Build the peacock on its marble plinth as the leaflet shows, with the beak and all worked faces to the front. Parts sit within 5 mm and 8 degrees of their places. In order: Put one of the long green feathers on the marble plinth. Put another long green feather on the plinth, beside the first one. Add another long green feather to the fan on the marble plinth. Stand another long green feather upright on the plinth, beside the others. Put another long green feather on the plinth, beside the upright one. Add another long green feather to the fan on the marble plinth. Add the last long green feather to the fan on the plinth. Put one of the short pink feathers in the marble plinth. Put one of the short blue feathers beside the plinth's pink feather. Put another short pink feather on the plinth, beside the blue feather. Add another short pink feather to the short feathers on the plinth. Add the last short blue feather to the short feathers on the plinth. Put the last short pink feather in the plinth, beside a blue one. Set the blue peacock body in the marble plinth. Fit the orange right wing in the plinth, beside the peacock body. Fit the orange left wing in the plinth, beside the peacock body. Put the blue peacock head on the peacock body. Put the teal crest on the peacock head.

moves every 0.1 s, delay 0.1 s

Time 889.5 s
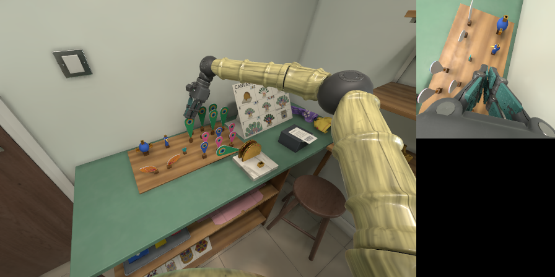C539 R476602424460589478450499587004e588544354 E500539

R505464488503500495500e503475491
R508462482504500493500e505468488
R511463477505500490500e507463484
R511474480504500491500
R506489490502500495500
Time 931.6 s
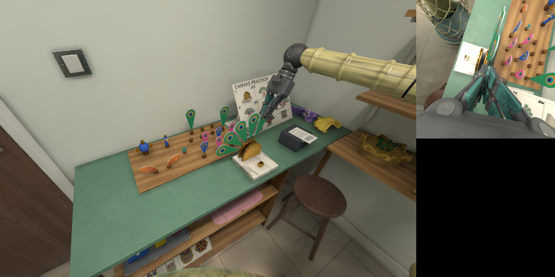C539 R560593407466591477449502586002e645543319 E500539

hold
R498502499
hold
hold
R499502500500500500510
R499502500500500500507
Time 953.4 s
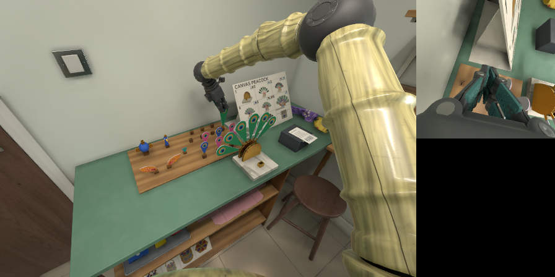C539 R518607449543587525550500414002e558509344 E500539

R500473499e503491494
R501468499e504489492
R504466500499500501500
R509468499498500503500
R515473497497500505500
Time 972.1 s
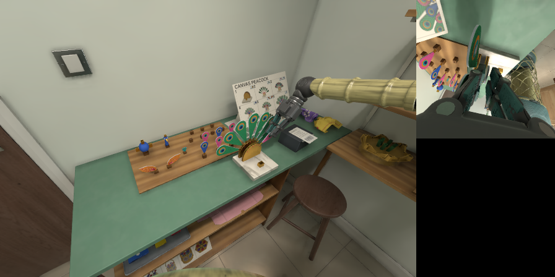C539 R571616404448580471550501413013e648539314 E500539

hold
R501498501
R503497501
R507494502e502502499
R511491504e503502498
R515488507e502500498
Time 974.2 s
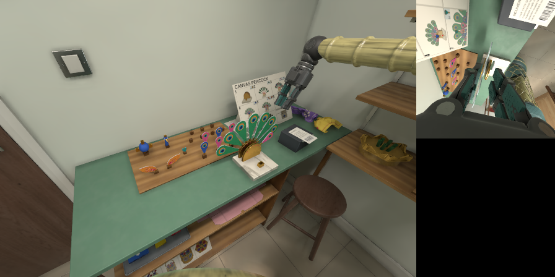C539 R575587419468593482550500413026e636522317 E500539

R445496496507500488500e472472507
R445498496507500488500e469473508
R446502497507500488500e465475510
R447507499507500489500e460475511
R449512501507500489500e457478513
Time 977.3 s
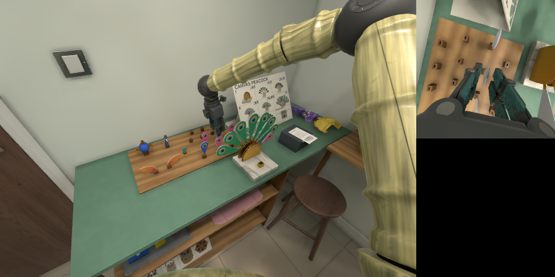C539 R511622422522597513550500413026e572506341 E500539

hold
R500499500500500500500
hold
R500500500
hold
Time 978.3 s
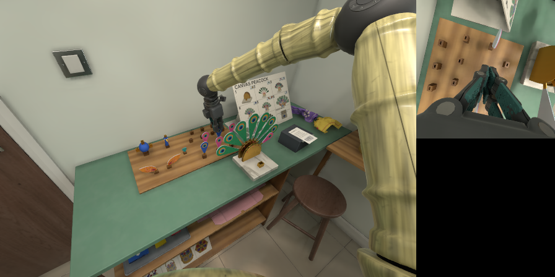C539 R511621422523597513550500413002e572505340 E500539

R500485499e504496496
R500479499e506494494
R501474500
R503466499499500501500
R505460498499500502500e513487488
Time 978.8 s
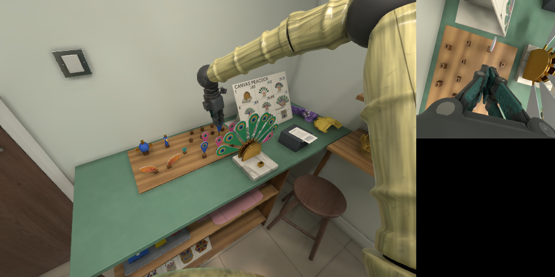C539 R511608422522597513550500414002e574500336 E500539

R509457498498500502500e518488487
R512455498498500503500e520488485
R515454496497500504500e523489483
R517452495497500505500e525490483
R520451495496500506500e527491483
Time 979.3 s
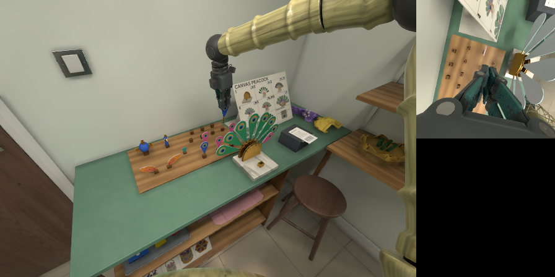C539 R518583420515598510550501414002e586494327 E500539

R523453494496500506500e528493483
R525458490496500506500e530495482
R528463487496500506500e531497481
R531471483496500506500e534499480
R534479479496500506500e538502478
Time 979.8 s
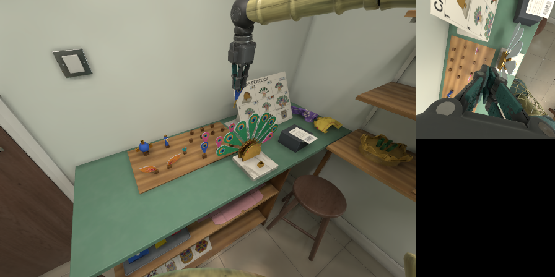C539 R533561414503600503550501414002e604491316 E500539

R537487475496500506500e542504476
R539493473496500506500e544508475
R540501473496500506500e544512475
R539509475496500506500e541515477
R534517481495500506500e536519484
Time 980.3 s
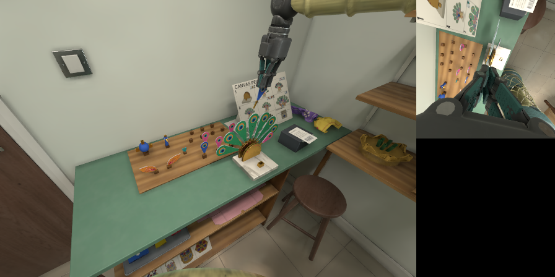C539 R556560399490599496550502414002e627496302 E500539

R529524488495500505500e531522491
R524532497496500505500
R519538503497500506500
R514543508497500506500e514526509
R510545511497500505500e510526513
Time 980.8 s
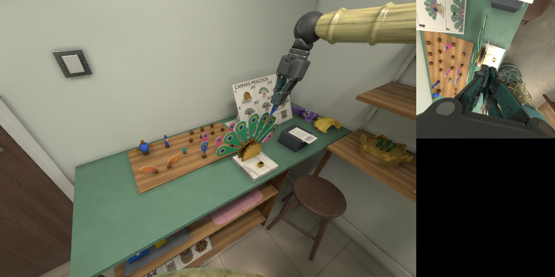C539 R566577399480597490550501414002e640509302 E500539

R506544510497500504500e507523514
R503539508498500503500e505519512
R500532505499500503500
R498525502
R497518500500500501500
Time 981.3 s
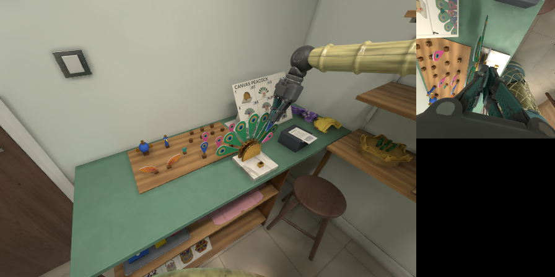C539 R568598402474595485550500414002e642519308 E500539

R496511499
R497506499
R498503499
hold
hold
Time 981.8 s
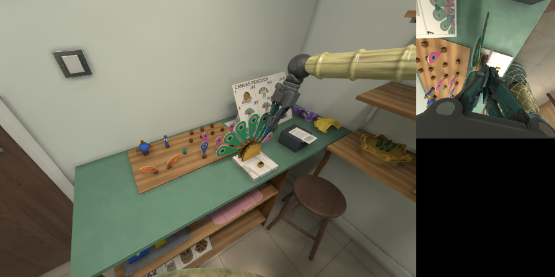C539 R567601402474595486550501414002e642519309 E500539

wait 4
R500501500
R500502500
R499503499
R498503499
R497504498
R496505498
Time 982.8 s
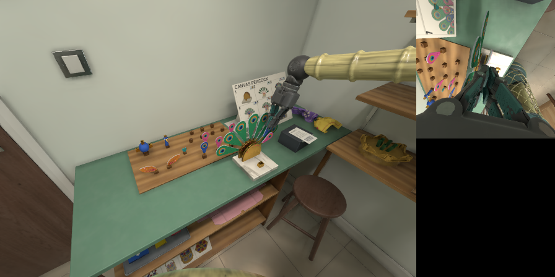C539 R567602402474595486550501414002e642520309 E500539

R495507497e501505502
R495508497
R495509497
R495507497
R496505498
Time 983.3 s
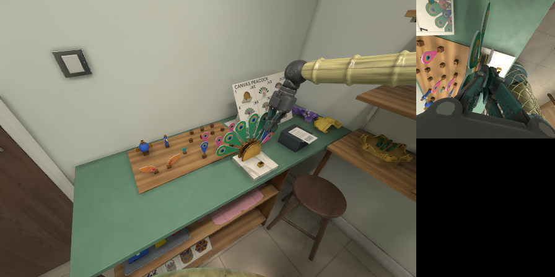C539 R564607400473595485550501414002e642521310 E500539

R498502499
R499502499
hold
hold
R498502499500500500510
R498502499500500500507
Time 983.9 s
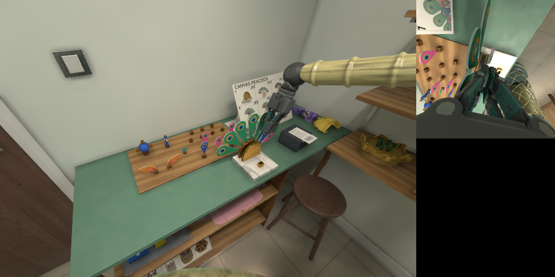C539 R564607400473595486550501414007e642521310 E500539

hold
hold
hold
hold
R501498500
R502496501
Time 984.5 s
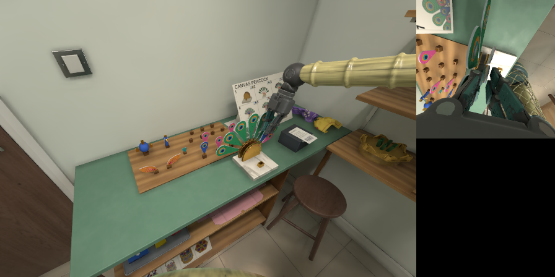C539 R564607400473595486550501414013e642521310 E500539

R505491502
R507487502
R510482503
R513478504e503497494
R513473505e502496494
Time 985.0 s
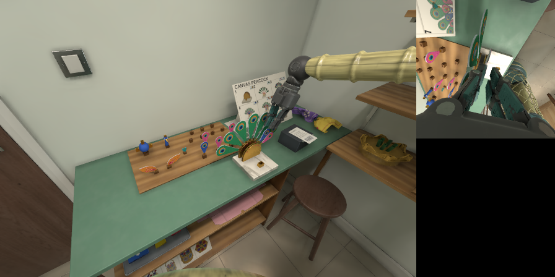C539 R569600402473595486550501414013e643519307 E500539

R510471506500500499500e499493495
R501470505501500497500e494488498
R491472504502500496513
R479475503502500495500
R469480501503500494500
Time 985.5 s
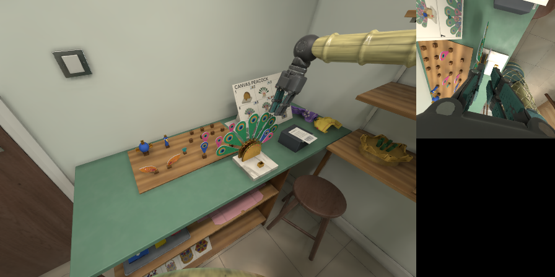C539 R565584404479597489550501413026e638512307 E500539

R459485500504500493500e473478509
R452488500504500493500e468478512
R448495500504500493500e463478514
R447501499504500492500e460479515
R450509499505500492500e460482515
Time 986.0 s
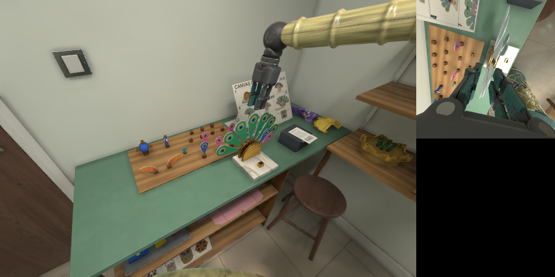C539 R542580404492600495550500414026e620500314 E500539

R454516500505500492500e459485516
R458525499505500492500e459489517
R461532499505500493500e459492517
R466537499504500493500e461496518
R472540499504500494500e463500518
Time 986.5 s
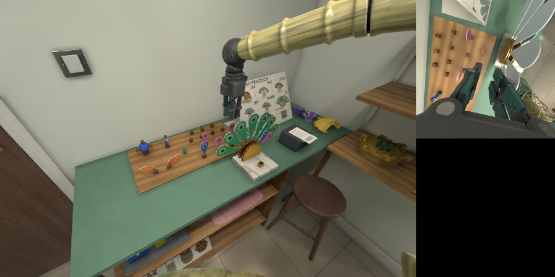C539 R519595404507600504550500414026e597495324 E500539

R477538500504500495500e468503516
R482533499503500496500e472504514
R487526499502500497500e479504511
R491520500502500498500e485504508
R496514500
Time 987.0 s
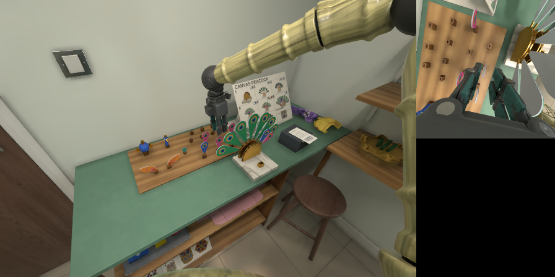C539 R510613404515598509550500414026e582496331 E500539

R498508499
R499503500
hold
hold
hold
R500501500
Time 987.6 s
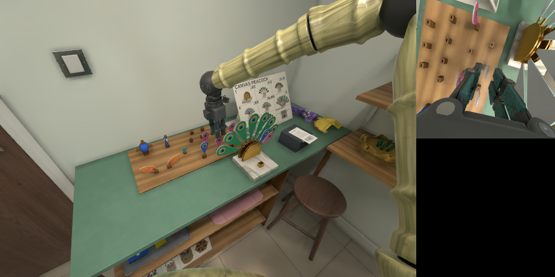C539 R510614404515598509550500414026e582497332 E500539

R500503500
R500508500
R500512500
R500514500
R500513500e499506505
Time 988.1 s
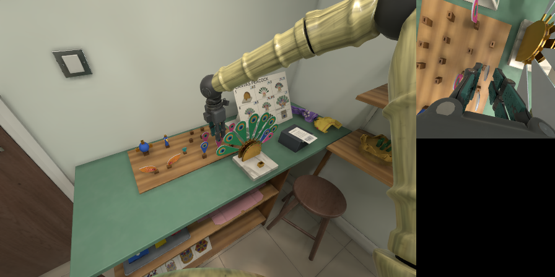C539 R510619404515599509550500414026e580499333 E500539

R500509499e500506504
R500506499e500503502
Re499501501
hold
R500500500500500500474
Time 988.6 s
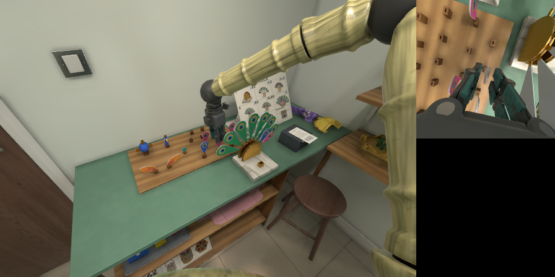C539 R510622404515598509550500414026e580500334 E500539

hold
hold
hold
hold
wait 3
R500497500
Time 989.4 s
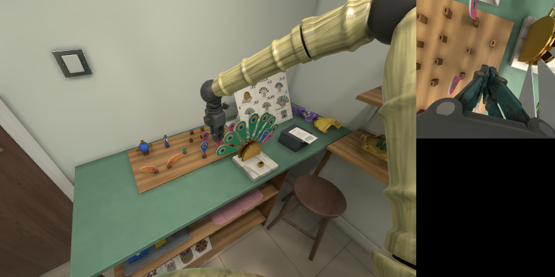C539 R510622404515599509550500414002e580500334 E500539

R500495500
R499490500
R500485500
R500478500e505493493
R501472500e507491491
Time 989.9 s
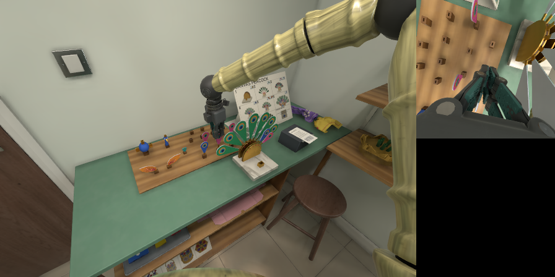C539 R510615404515598509550500414002e582497332 E500539

R503465499e509488488
R504459499e511487485
R507455499499500501500e513487483
R509453498e516487482
R512451497499500502500e518488481
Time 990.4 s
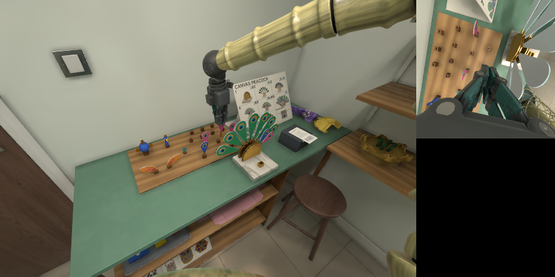C539 R513592403513599509550501414002e588490323 E500539

R514450497498500502500e518489480
R517449497498500502500e519490480
R519452495498500502500e520491480
R524458492498500502500e523493480
R528465489498500502500e526495479
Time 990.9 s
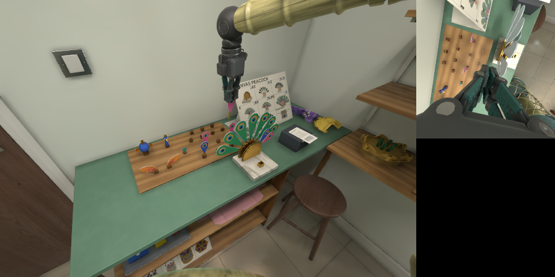C539 R523566401509599506550501414002e600485312 E500539

R531474485498500502500e530498477
R534483482499500502500e533501477
R536496483499500502500e535505479
R535508485498500502500e533509483
R532520490498500502500e530514489
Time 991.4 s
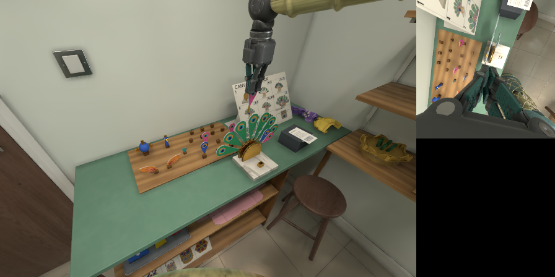C539 R544561392504600504550501414002e618487300 E500539

R527528495498500502500e526516495
R522537501498500502500e520518503
R516542506498500502500e515519508
R511543508499500502500e510518511
R507541508e507516512
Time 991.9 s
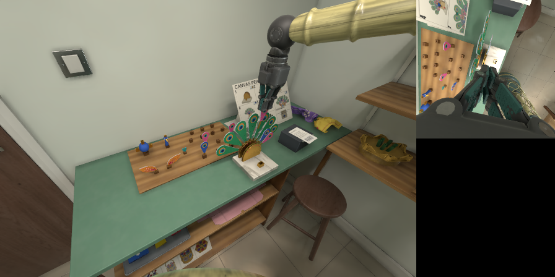C539 R554582393500600500550500414002e628496301 E500539

R504535505500500501500
R502529503500500501500
R501521502500500501500
R500514500
R499508499
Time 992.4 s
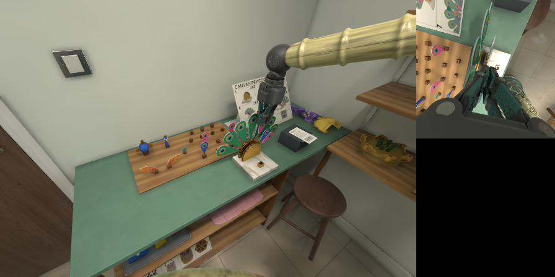C539 R555595395498600500551501414002e629501306 E500539

R499504499
R499501500
hold
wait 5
R501501500
R501502501
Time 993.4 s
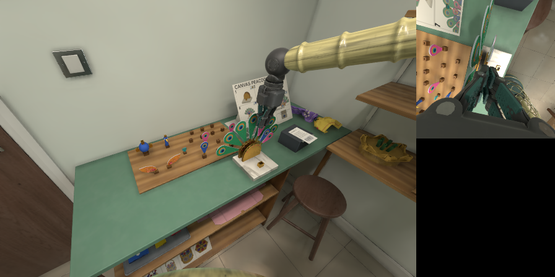C539 R555596395498600500551501414002e629502306 E500539

R501503501e503505502
R500504500
R499505499
R498505499
R497507499
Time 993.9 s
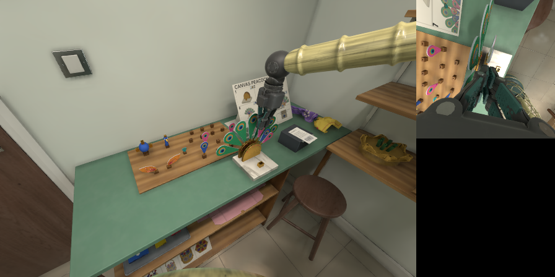C539 R555599395498600500551501414002e630503307 E500539

R498510499
R498511499
R498510499
R498507499
R499503499
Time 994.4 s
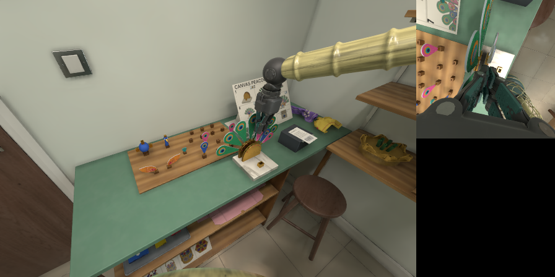C539 R554603394498600500551501414002e629504309 E500539

R500502499
hold
hold
R499502500500500500510
R499502500500500500507
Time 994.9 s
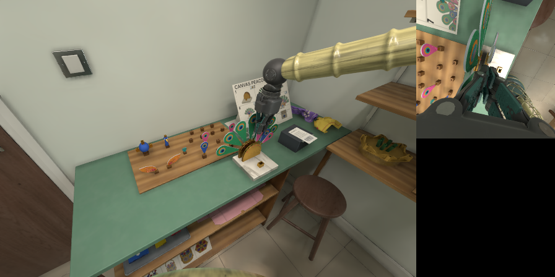C539 R554603394498600501550501414006e629504309 E500539

hold
hold
hold
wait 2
R500498500
R501495500
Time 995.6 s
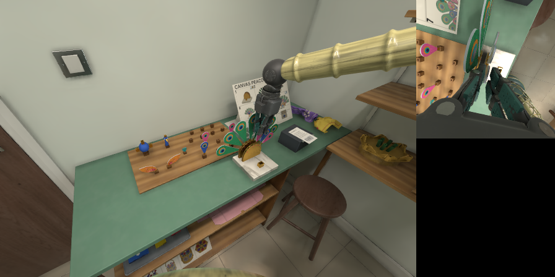C539 R554604394498600500550501414013e629504309 E500539

R502490499e503500497
R503485499e504499495
R504479498e503496492
R505474497e503493489
R503469498500500499500e501491489
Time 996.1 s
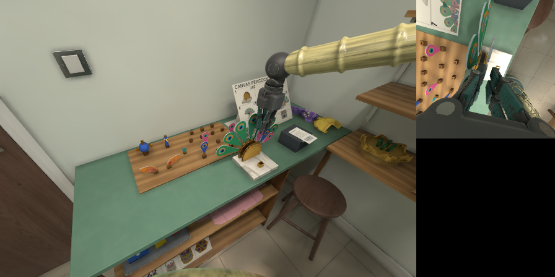C539 R556594393498600501550501414013e631502304 E500539

R501468500e497490492
R496471505500500498500e492489497
R491476511501500498513
R485483520501500497500
R480489527501500497500
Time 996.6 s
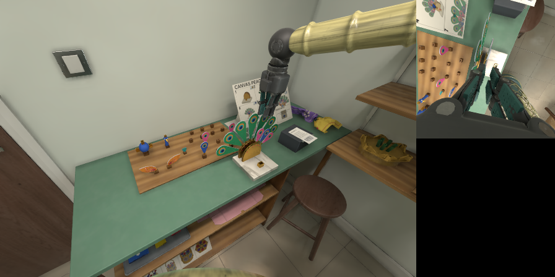C539 R553580398501600502550501414027e625496305 E500539

R474496534501500497500e467498527
R472503538502500497500e464503532
R473512539502500497500e463506533
R475519536502500498500e465509531
R477527532502500498500e468512529
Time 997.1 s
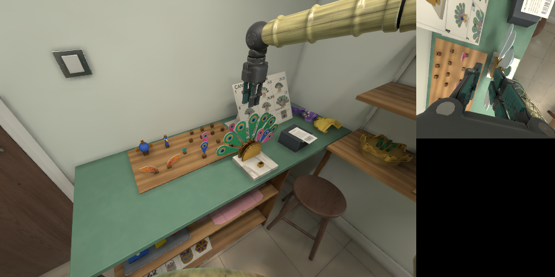C539 R539583418507600503550499414026e605498322 E500539

R480533528503500497500e472515527
R483539523e476516525
R486543518502500498500e480517522
R490540514502501498500e484517519
R492535510e488515515
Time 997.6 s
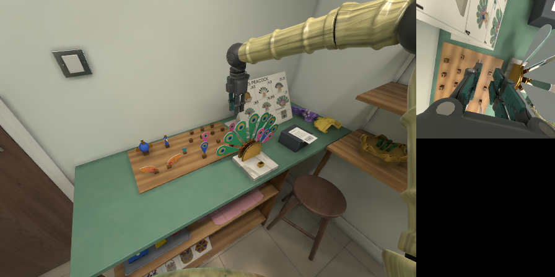C539 R530602429511599505550499414026e592507336 E500539

R495527507502500499500e492511510
R497520504
R498512501
R499507500
R500503500
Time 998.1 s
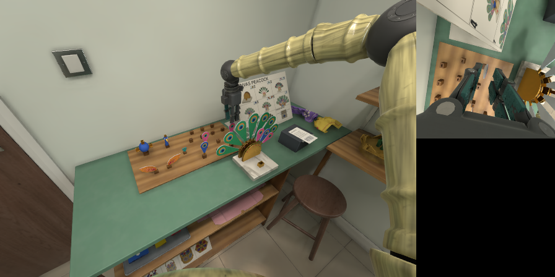C539 R528614432512599507550500413026e589511339 E500539

hold
hold
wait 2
R500501500
R500503500
R500508500
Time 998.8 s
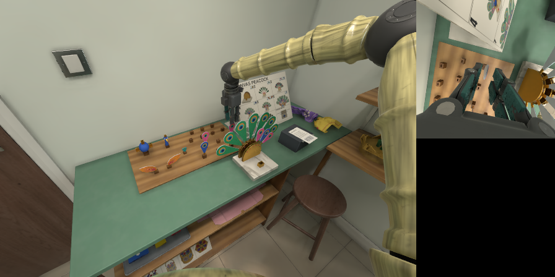C539 R529615432512599507550500413026e589511339 E500539

R500511499
R500513499
R499512500e501507504
R499509500
R500505500
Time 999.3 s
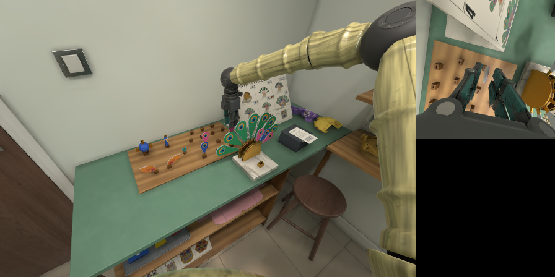C539 R528621432512599507550500413026e589514341 E500539

R500502500
hold
R500500500500500500474
hold
hold
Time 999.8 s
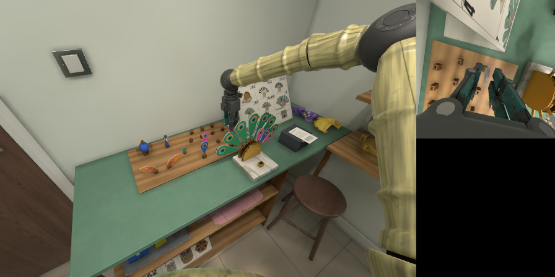C539 R529622432512599507550500413008e589514341 E500539

hold
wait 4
R499498499
R499495499
R500490500
R500485500
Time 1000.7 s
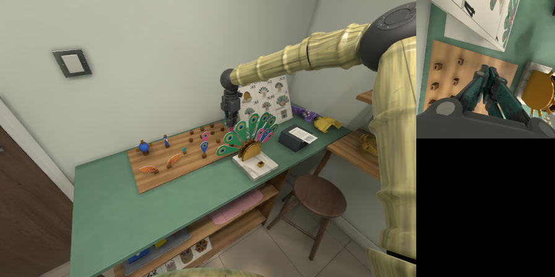C539 R528620432512599507550500413002e589513341 E500539

R500479499
R500473499e503490493
R500465498e504488491
R501460496500500499500e503484488
R501455493e502480485
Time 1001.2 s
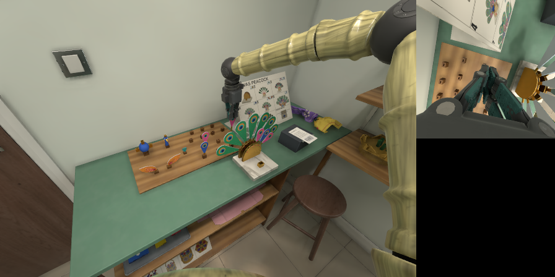C539 R529606432512599507550500413002e590506336 E500539

R501453490500500498500e502478483
R502451488501500498500e503477481
R503450486501500498500e504476478
R503450483501500498500e504476477
R504451480501500498500e505477476
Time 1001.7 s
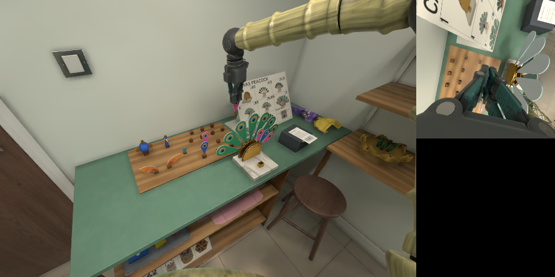C539 R530579425515598510550501413002e592493324 E500539

R506457476501500497500e508478474
R509464472501500497500
R512472467
R514480463500500498500e520484469
R517489459501500497500e524487468
